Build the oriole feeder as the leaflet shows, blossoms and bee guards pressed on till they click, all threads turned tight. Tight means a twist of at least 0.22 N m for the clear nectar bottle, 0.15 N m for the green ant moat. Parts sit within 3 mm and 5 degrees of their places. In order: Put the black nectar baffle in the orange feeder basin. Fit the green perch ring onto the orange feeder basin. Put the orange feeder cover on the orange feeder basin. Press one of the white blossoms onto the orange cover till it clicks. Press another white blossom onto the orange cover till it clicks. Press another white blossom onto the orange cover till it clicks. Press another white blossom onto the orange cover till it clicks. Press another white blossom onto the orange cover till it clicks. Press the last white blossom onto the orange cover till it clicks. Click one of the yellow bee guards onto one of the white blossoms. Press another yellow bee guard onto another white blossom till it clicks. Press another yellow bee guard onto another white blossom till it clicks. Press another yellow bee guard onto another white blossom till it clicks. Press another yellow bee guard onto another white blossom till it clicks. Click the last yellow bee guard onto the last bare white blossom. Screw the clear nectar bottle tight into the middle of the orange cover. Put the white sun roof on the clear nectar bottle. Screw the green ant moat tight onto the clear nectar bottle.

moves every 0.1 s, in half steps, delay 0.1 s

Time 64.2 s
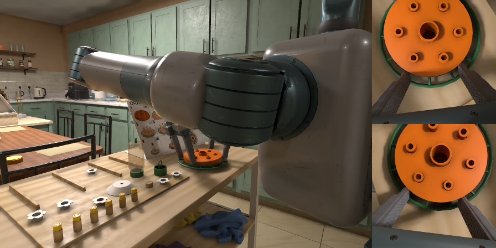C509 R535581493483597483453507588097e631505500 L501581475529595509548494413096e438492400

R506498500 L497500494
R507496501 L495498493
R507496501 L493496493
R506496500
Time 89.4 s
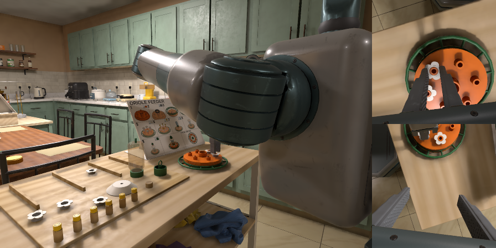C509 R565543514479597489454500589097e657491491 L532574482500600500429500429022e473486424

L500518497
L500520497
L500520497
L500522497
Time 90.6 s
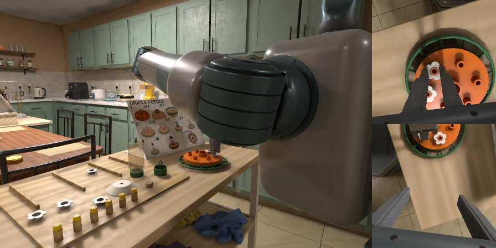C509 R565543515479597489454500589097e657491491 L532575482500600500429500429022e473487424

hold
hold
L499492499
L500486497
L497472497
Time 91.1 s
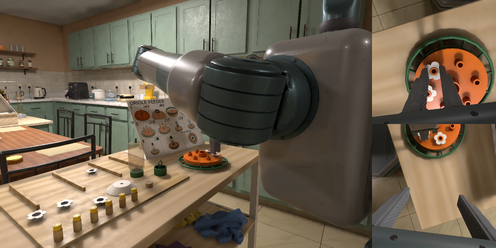C509 R565543514479597489454500589097e657491491 L532574482500600500429500429022e473487424

L493462496500498500500
L481454494500492500500
L466452493500486500503
L444458489500476500500e466470474
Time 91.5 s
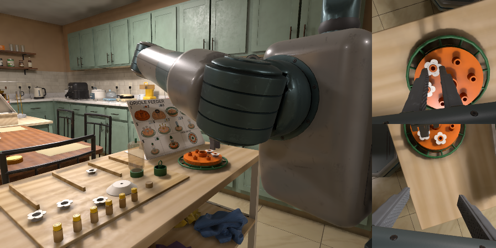C509 R565543514479597489454500589097e657491491 L531569482500600500430500428022e472484423

L425468487500468500500
L403480484500458500500
L390490483500454500504
L382496480500450500500
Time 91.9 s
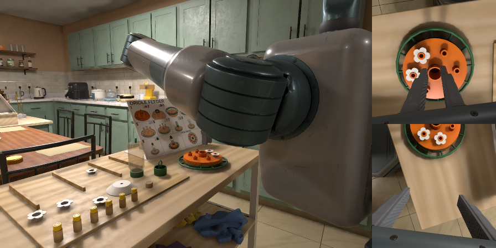C509 R565543514479597489454500589097e657491491 L520563481500600500443500418025e465479418

L379498480500448500500
L378498479500448500500
L378498479500448500505e440494450
L376498481500448500500
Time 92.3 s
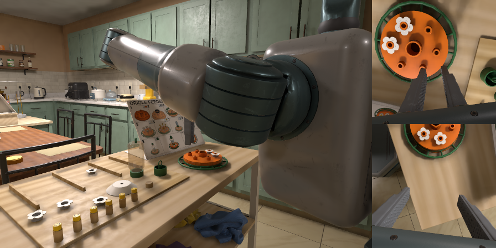C509 R565543514479597489454500589097e657491491 L501563478500600500468500405029e453479410

L378498482500448500500
L378498482500446500500
L376498481501446501504
L376498481501448501500
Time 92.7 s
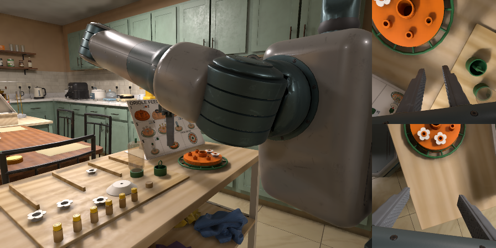C509 R565543514479597489454500589097e657491491 L482563476501600500497500400034e443478401

L376498481500448500500
L378500479499448501500
L379502475499448501505e467506462
L383506470500448500500e467508462
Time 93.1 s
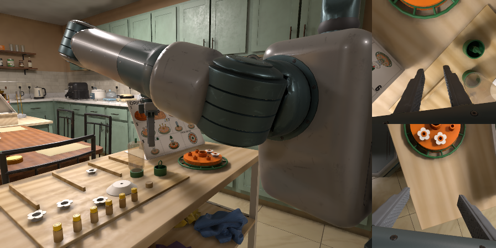C509 R565543514479597489454500589097e657491491 L462563473501600500526500403038e436479393

L384508463501448501500e466508457
L387516458500448500500e464514453
L388520450500448500504
L392524446500448500500
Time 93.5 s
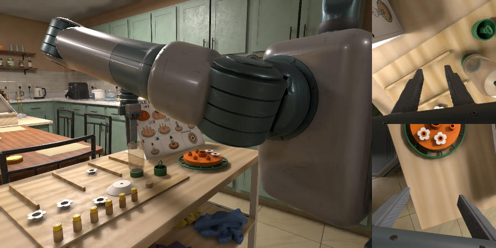C509 R565543514479597489454500589097e657491491 L443565469500600500553500415043e430479385

L393526442500448500500
L396528442500448503500
L400530443500450503503
L413530449500456500500
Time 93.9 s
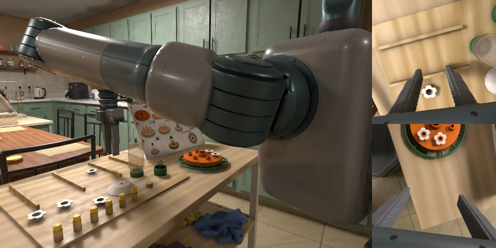C509 R565543514479597489454500589097e657491491 L426569460501600500575500434047e424482377

L428530457500464500500e483518474
L446526469500474500500
L465522479501482501500
L483514487
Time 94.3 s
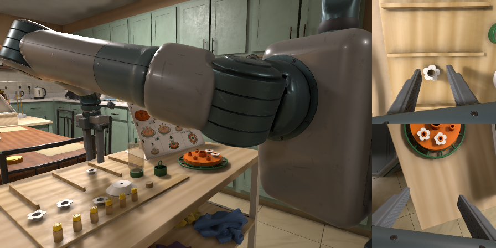C509 R565543514479597489454500589097e657491491 L413574454501600500587500452050e420485371

hold
hold
hold
hold
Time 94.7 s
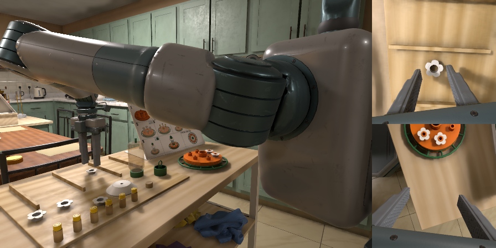C509 R565543514479597489454500589097e657491491 L411576452500600501590500455050e419486369

hold
hold
L501498499
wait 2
L501506499
L501516499
L501530499
L500538497500502500500
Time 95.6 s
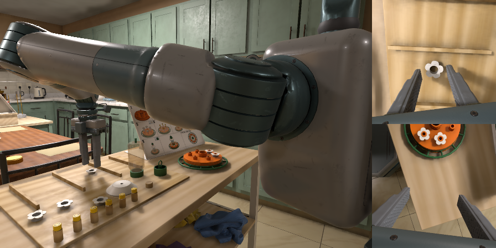C509 R565543514479597489454500589097e657491491 L411578452500600501589500455050e419486370

L500536497
L500526497
L501514499500500500500
hold
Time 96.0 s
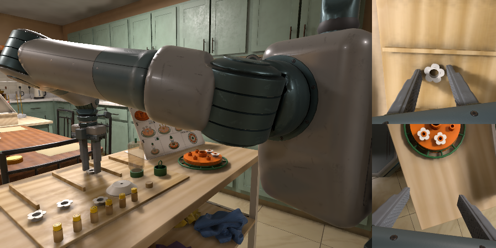C509 R565543514479597489454500589097e657491491 L411583452500600501589500455050e419489370

hold
hold
L500498497500500500476
hold
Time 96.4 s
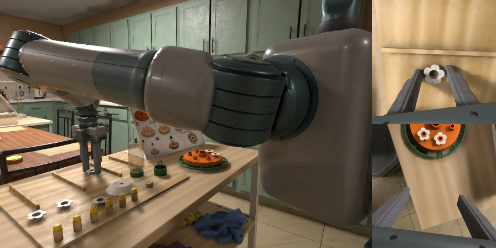C509 R565543514479597489454500589097e657491491 L411584452500600500589500455049e419490371

hold
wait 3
L501492499
L501486499
L503476500
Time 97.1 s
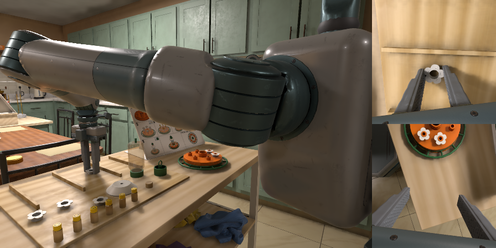C509 R565543514479597489454500589097e657491491 L411583452500600500589500455036e419490371

L506468500
L517460508
L530456517
L549458529
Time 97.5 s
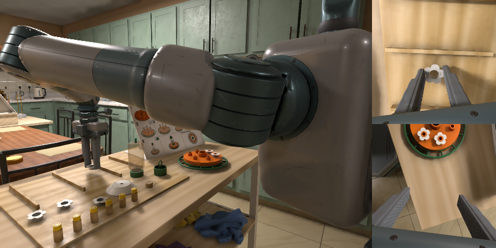C509 R565543514479597489454500589097e657491491 L412579453500600500589500455036e419488370

L561466537
L565476541
L564486540e529488551
L552492532
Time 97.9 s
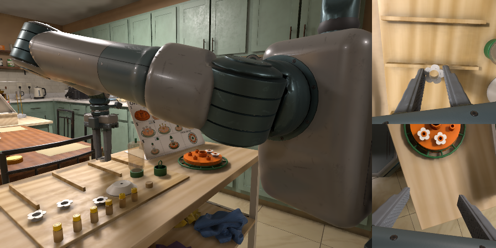C509 R565543514479597489454500589097e657491491 L421574459500600500589500455036e422485375

L539494523
L522496512
hold
L503498500
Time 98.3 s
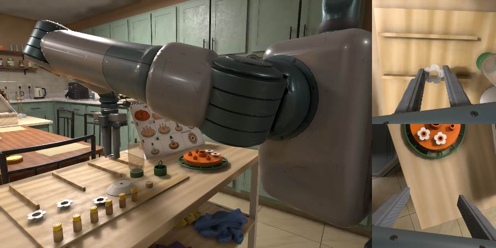C509 R565543514479597489454500589097e657491491 L427573463500600500589500455036e425483380

hold
hold
B499497500
B494486499
B488472499
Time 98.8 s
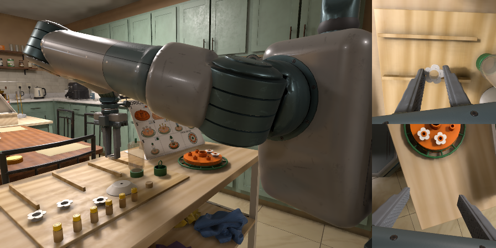C509 R565543514479597489454500589097e658491491 L428573463500600500589500455036e426483380

B482460499
B479452498
B477448497
B478450498
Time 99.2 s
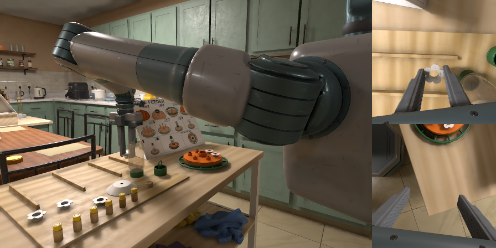C509 R583543517479597490455500589097e676491494 L445573467500600500589500454036e443483384

B481457499
B486467499
B491480499
hold
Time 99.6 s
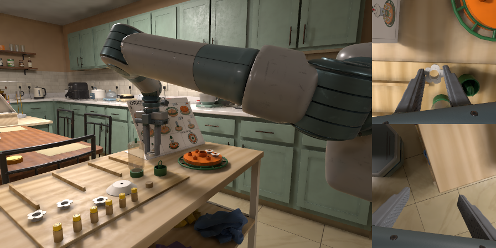C509 R605543521479597490455500589097e696491497 L467572471500600500589500454036e464483388

hold
hold
hold
hold
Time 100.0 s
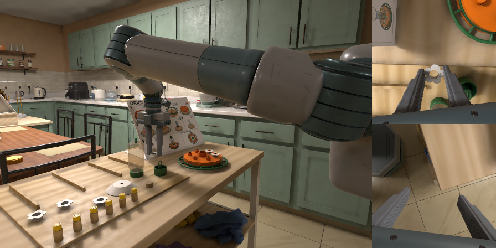C509 R605543521480597490455500589097e698491497 L467573471500600500589500454036e465483388

hold
hold
hold
hold
